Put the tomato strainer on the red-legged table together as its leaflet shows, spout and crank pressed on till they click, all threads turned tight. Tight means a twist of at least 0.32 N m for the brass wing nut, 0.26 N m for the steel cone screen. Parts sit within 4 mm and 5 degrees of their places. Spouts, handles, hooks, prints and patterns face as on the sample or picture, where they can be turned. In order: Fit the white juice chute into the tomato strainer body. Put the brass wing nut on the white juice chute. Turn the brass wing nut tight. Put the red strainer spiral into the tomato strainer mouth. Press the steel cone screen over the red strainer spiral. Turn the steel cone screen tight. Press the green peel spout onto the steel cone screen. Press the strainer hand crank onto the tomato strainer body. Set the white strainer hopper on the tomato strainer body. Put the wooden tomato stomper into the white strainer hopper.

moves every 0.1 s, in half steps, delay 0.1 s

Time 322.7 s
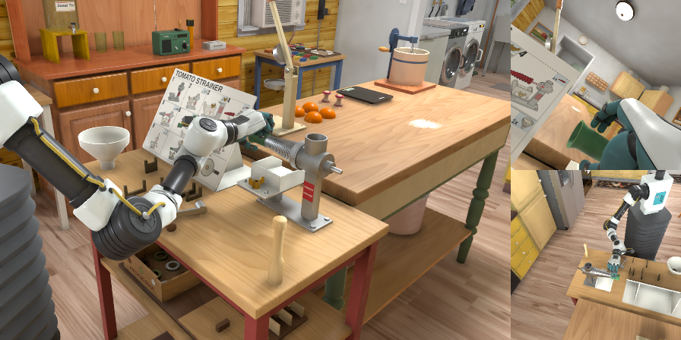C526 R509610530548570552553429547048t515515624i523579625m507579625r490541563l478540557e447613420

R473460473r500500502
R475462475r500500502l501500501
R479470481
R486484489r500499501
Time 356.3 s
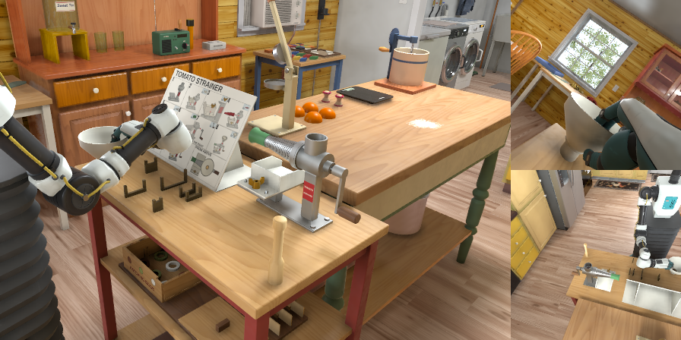C526 R407634556446577534435436541017t515531625i524563626m506564626r490541566l478539559e402623471

R498498500t500505500i500494500m500494500
Rt500505500i500494500m500494500
Rt500505500i500494500m500494500
Rt500505500i500499500m500494500
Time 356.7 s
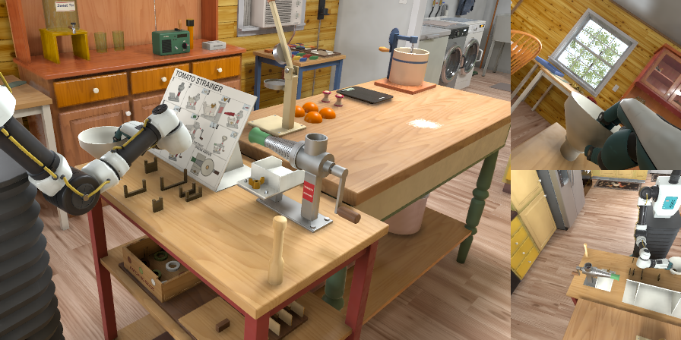C526 R407634557446577534435436541004t515537625i524556626m506556626r490541566l478539559e402623471

Rt500502499i500497499m500499499
Rt501513495i498493497m500495497r500500498l500500499
Rt502522490i497488495m499490494r500500497l500500497
Rt503528487i496486494m499487493l501500497
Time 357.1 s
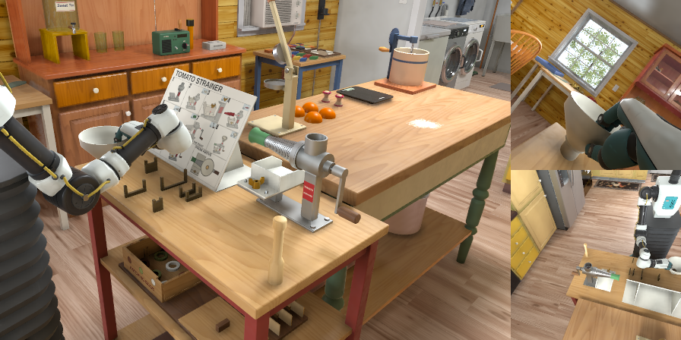C526 R407634557446577534435436541000t515539625i524553626m507553625r490541566l478539559e402623471

Rr500500497
Ri497485494r500500497l501501498
R496490498l500500498
R498482498r500500497l500500498
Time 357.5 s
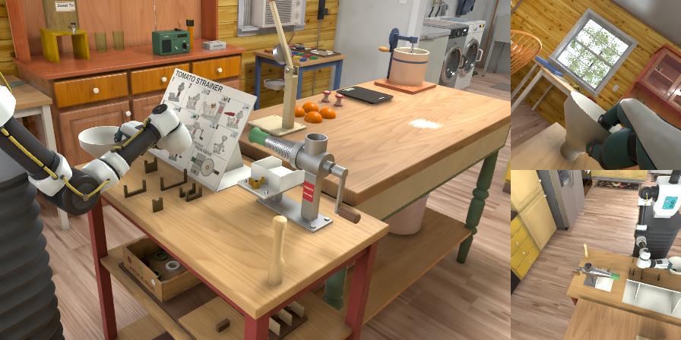C526 R407635557446577534435436541000t515540624i523552625m509552625r491541562l479540556e402623471

R498468500t504528487i497487494l500500498
R498456500r499500497l500501498
R498452498
R498454498m496488493r500501498l500501498
